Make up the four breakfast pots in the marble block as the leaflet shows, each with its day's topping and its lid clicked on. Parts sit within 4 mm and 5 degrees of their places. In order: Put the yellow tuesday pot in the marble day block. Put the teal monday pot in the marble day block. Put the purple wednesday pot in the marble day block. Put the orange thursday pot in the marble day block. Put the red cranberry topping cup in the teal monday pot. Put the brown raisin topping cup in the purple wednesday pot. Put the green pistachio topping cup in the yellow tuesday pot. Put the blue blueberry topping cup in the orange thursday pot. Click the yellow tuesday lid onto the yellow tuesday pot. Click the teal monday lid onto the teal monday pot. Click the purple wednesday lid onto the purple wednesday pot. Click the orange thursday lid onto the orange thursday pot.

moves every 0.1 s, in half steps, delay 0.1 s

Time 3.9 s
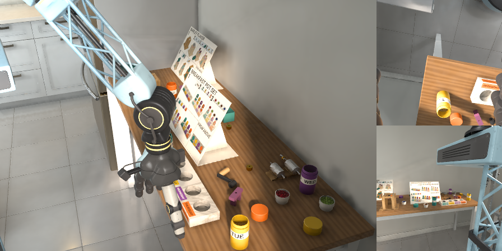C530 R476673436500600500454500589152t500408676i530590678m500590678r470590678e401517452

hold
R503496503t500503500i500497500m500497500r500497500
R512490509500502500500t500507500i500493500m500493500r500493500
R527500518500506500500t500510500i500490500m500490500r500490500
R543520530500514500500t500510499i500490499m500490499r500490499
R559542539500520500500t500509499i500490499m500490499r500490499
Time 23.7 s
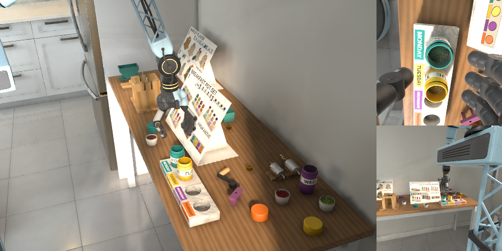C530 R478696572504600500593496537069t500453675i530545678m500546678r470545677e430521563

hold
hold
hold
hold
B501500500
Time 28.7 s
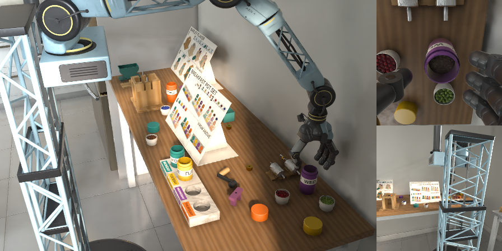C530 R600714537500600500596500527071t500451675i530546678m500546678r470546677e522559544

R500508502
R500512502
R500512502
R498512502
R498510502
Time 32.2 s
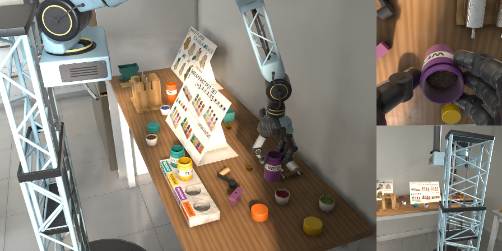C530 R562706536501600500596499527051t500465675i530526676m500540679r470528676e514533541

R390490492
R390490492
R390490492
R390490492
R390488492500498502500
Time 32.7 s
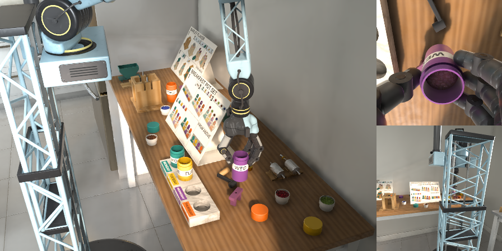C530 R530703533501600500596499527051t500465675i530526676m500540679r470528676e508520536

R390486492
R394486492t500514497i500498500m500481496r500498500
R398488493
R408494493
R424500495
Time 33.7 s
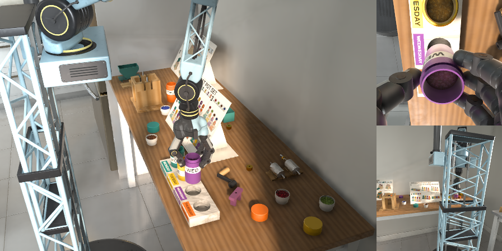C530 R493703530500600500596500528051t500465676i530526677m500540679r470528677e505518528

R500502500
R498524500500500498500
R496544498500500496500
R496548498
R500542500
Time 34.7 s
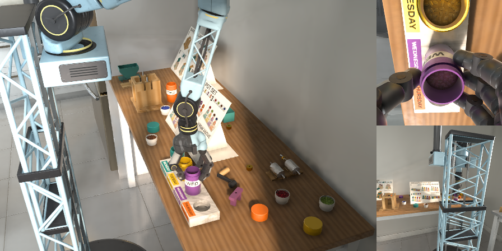C530 R493718530502600500596498528051t500465676i530526677m500540679r470528677e513534527

R500520500
R500510500
hold
hold
Rt500510498i500499500m500485498
R500500500500502500500t500503499i500499500m500495499r500499500
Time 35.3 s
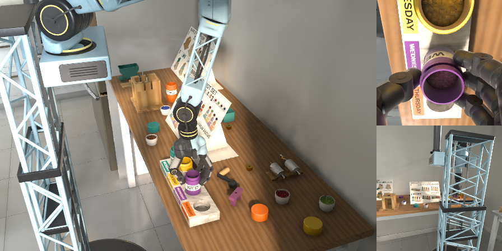C530 R493722530502600500596498528051t500465676i530526677m500540679r470528677e514539525

Rt500499500i500501500m500501500r500501500
hold
Rt500499500i500502500r500501500
Rm500501500r500502500
Rt500497500i500504500m500503500r500504500
Rt500493500i500509501m500507500r500510501
Rt500489500i500515501m500508500r500513501
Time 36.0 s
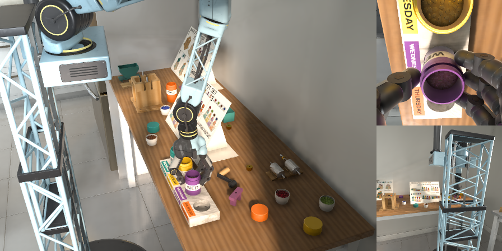C530 R493722530502600500596498527057t500463676i530528677m500543679r470530677e514539525

Ri500514501m500507499r500512501
Rm500503499
Rt500499500i500503500m500498499r500502500
R500484502t500498500i500503500m500499500r500503500
R498464504i500503500m500499500
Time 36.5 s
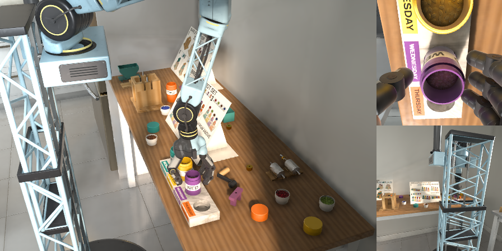C530 R493722530502600500596498527074t500453676i530544678m500550678r470544678e514539525

R495452520500502500500m500499500
R491448540500504500500m500498500
R490452564500508500500m500497500
R487458586500512500500
R481464601500514502500
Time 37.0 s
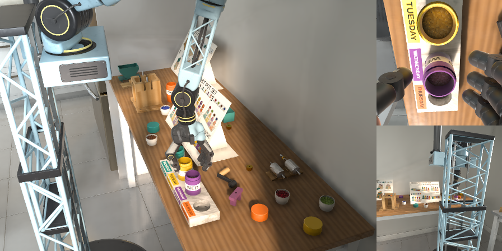C530 R491710538502600500597498524073t500452676i530546678m500548678r470546678e511527533

R479468605500514502500
R479472605502512500500
R479474605502514500500
R480476605500514500500
R478480607500514502500
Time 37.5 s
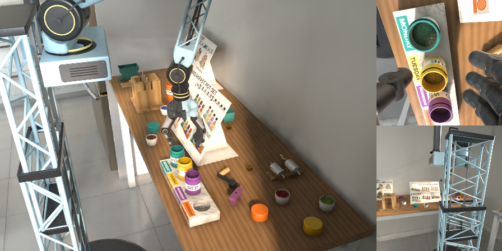C530 R486701566502600500599498511072t500452676i530546678m500547678r470546678e508519559

R478482609500514502500
R476482605500514500500
R475482605502512500500
R475484605502512500500
R476486607500514502500
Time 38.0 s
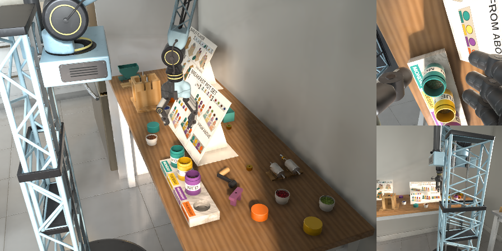C530 R480696594502600500600498497072t500452676i530546678m500547678r470546678e500513587

R476488607500514502500e443484594
R475488603502512500500e447486578
R479490593502512500500e441486578
R481490583500512500500e435488578
R482492575500510500500e434488572
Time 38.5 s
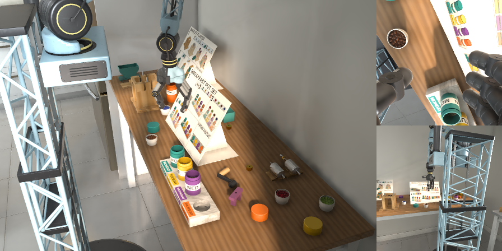C530 R474693622501600500599499485072t500452676i530546678m500547678r470546678e484509612

R486494567500508500500
R488494562500508500500
R488494560500508500500
R488494558502506500500
R490494556502506500500e422500557
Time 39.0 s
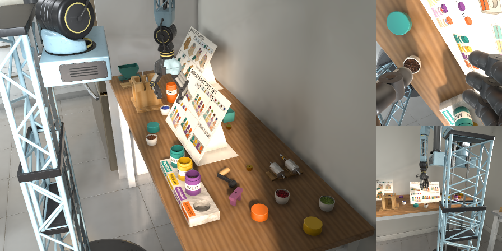C530 R470691640501600499597499476072t500452676i530546678m500547678r470546678e463507632

R490494558500508500500e414504559
R488494570500508500500e412506555
R487494576500510500500e416510551
R489492584500510500500e421510545
R489490594500512498500e419516545
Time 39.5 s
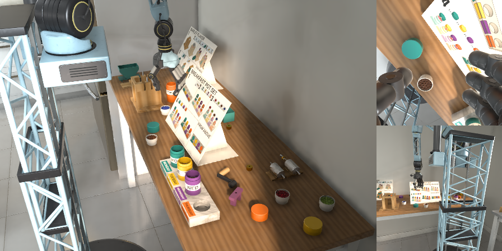C530 R467690658500600500595500468072t500452676i530546678m500547678r470546678e441508647

R489490604500514498500
R488492608500514500500
R492492610500514500500
R496492608502514500500
R498494608502514500500
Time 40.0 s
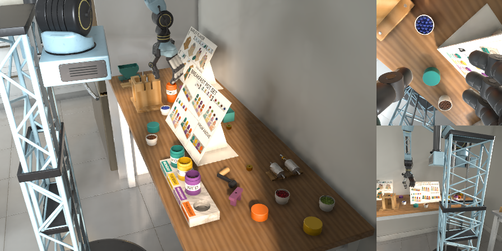C530 R464688685500600499590499456072t500452676i530546678m500547678r470546678e419515659

R500498608502514500500
R502504608502514500500
R504512608502514500500
R503524604502512500500e477578535
R505538598502512500500e485588535
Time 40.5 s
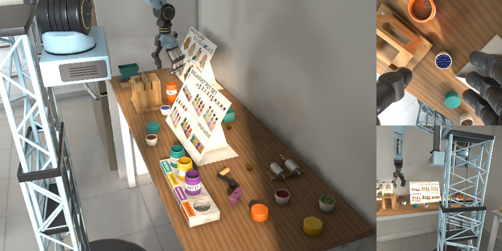C530 R464688715500600500583500445072t500452676i530546678m500547678r470546678e408530668

R505554586502514498500e499590530
R508568568502512498500e511592526
R506574546504508500500e517582519
R503570524e516566513
R502558512504502500500
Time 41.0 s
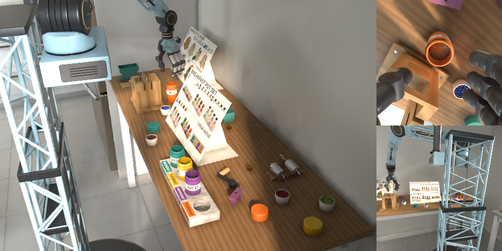C530 R466705737500600499577499436072t500452676i530546678m500547678r470546678e408558676

R502546502
R502528500
hold
R502502498
hold
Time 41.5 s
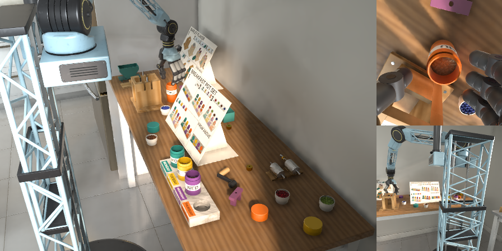C530 R466713738500600500576500436072t500452676i530546678m500547678r470546678e409563677

R500500498
hold
hold
R500498498
hold
hold
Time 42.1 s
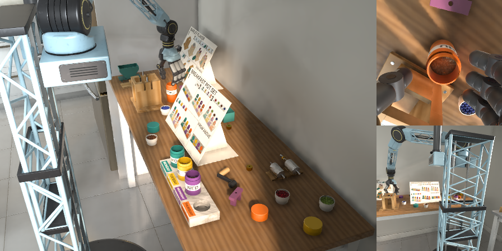C530 R466713737500600500576500436072t500452676i530546678m500547678r470546678e409563677

hold
R500504498
R500508498
R502510498
R502510496498500500500
R502512496
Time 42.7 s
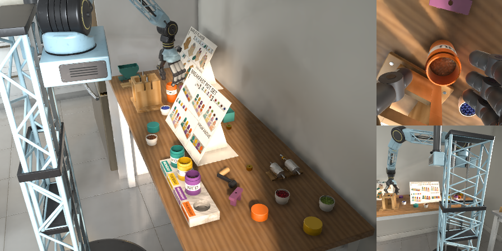C530 R466715737500600500576500436072t500452676i530546678m500547678r470546678e410564677

R500512498
R500510498
R500510498
R500510500
R500510500
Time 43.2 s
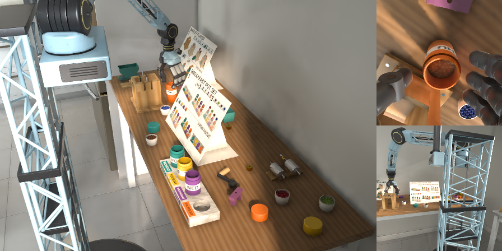C530 R466718737500600499576499436072t500452676i530546678m500547678r470546678e410567677

R500512498
R500512498
R500510500
R500510500
R500510498
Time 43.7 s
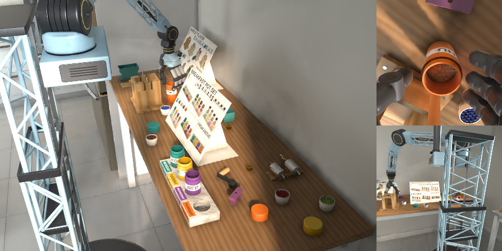C530 R466721737500600499576499436072t500452676i530546678m500547678r470546678e411569677

R500510498t500503500i500497500m500497500r500497500
R500510500t500506500i500494500m500494500r500494500
R500512500t500510500i500491500m500491500r500490500
R500510500t500511500i500489500m500489500r500489500
Rt500507500i500494500m500498500r500494500
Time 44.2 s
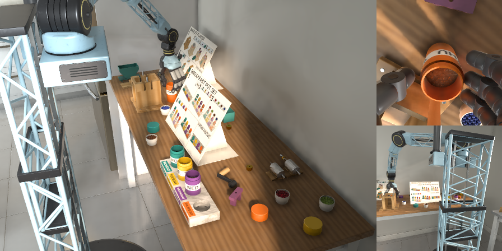C530 R466724737500600499576499436062t500456676i530541678m500542678r470541678e411572677

Rt500501500i500501500r500501500
R500500498t500506498i500500499m500497499r500500499
Rt500511497i500497499m500493499r500497499
Rt500512497
Rt500514497i500493499m500488498r500492499
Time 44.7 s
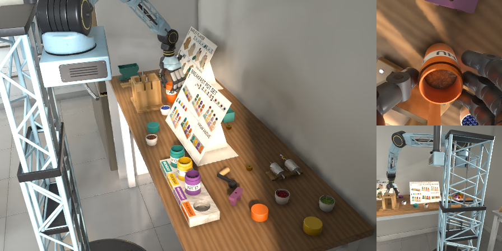C530 R466725737500600500576499436053t500463675i530536677m500540678r470535678e411572678

R502500500i500493499m500486498
Rm500484497r500494499
Rt500512497i500496499
Rt500513497i500497500m500483497r500497500
hold
hold
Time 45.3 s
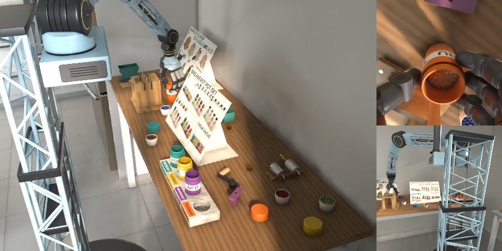C530 R466725737500600500576499436052t500466675i530528677m500541678r470526677e412572677

R500488500
R500468498
R500442498
R500420496
R502406486500496500500e482422491
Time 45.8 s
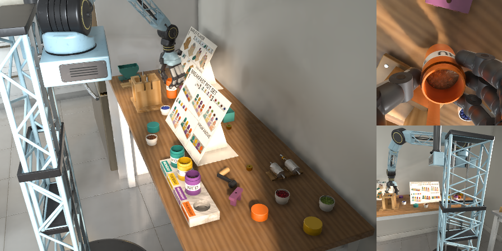C530 R466716736500600500576500435052t500466675i530529677m500541678r470526677e411567677

R503400470500492500500
R502406448498488500500
R504414428498488500500
R505426414498488500500
R505436404498488500500
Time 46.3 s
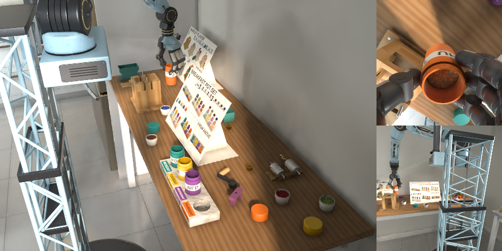C530 R467692724501600501582500442052t500466675i530528677m500541678r470526677e408541672

R507446398498486500500e509414462
R508452394498486500500
R508460394498488500500
R510466392496488500500
R512472388496488500500
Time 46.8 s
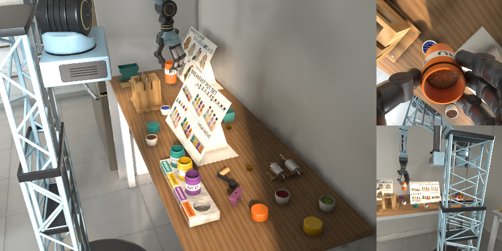C530 R469679696501600501588499453052t500466675i530528677m500541678r470526677e412517660

R512478388498488500500
R514484387498488500500e548452454
R514490385498488500500e555458454
R514496387498488500500e564464452
R514500389498488500500e572468448
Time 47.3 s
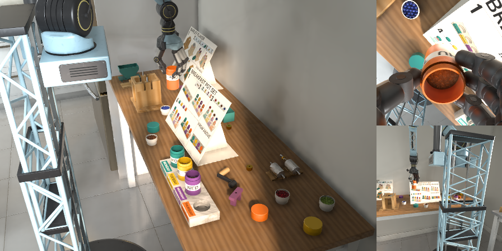C530 R472675666502600500593498463051t500466675i530529677m500541678r470526677e425502647

R515502397498488500500e568476450
R515502407500490502500e566482452
R513504416500490502500e568488452
R513506422498492500500e572490448
R511508424498492500500e572494444
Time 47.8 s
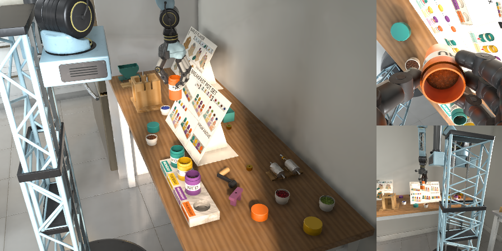C530 R476676641502600500596499473051t500466675i530529677m500541678r470526677e445495633

R512506426500492500500e572496440
R512506428500492500500t500512498i500496499m500482497r500498499e572498436
R512506428500492502500e570500434
R512508428500492502500e568504432
R513508424500492500500e566506428
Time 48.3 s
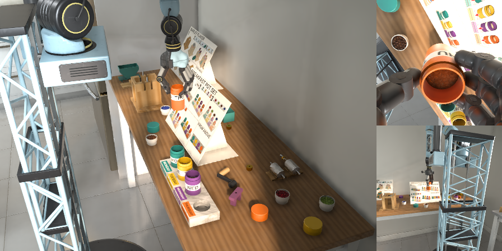C530 R479678619501600500598499482052t500465676i530528677m500540679r470526676e469494612

R513510418500492500500e562508426
R515510413500492500500e558508426
R519510403500490500500e553510422
R520510393500488500500e553510416
R520510387500488500500e549510406
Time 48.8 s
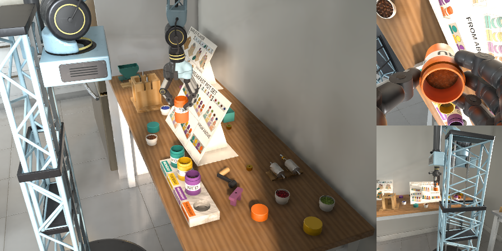C530 R483681598502600500599498490052t500465676i530528677m500540679r470526676e482496596

R522508387500488498500
R520506387500488500500
R520504387498488500500
R520502387498488500500
R520502387500488498500
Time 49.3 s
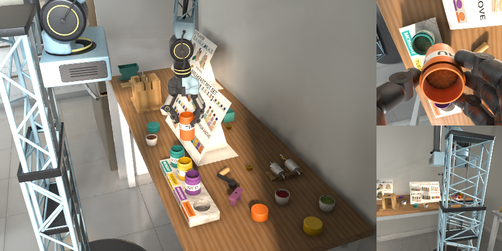C530 R489683568502600501600498502052t500465676i530528677m500540679r470526676e493498569

R522500387500488498500
R522502387498488500500
R522504389498488500500
R522506389500488498500
R522512389500488498500
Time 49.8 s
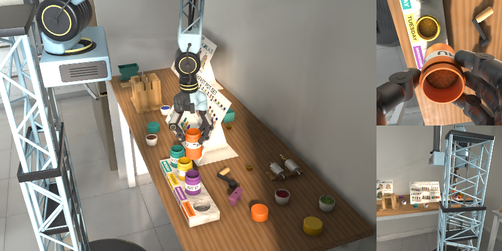C530 R495684538502600501599498513052t500465676i530528677m500540679r470526676e494499541

R520522391500488500500
R519536403498488500500
R517550417498490498500
R512558442500492498500
R507558464500494500500
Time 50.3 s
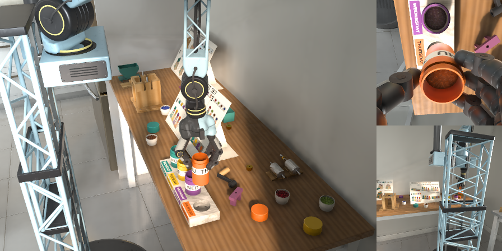C530 R500694512503600501597497524052t500465676i530528677m500540679r470525676e494507515

R503548484
R500536496498498498500
R498518502
hold
hold
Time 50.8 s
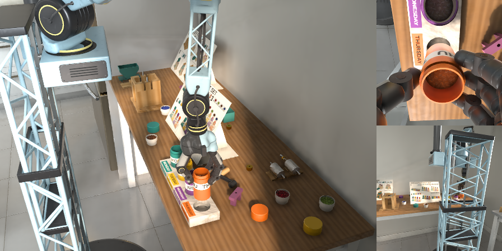C530 R500704509503600501596497527052t500465676i530528677m500540679r470525676e500519510

R500498500
R500502500
R500520500500500502500
R500538502500500504500
R500544502
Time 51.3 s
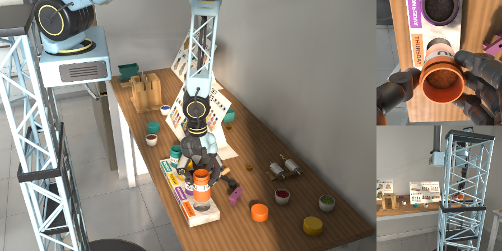C530 R500707509502600501596498527052t500465676i530528677m500540679r470525676e501521510

R500540502
R498532500
R498526500
R500526500
R500528500
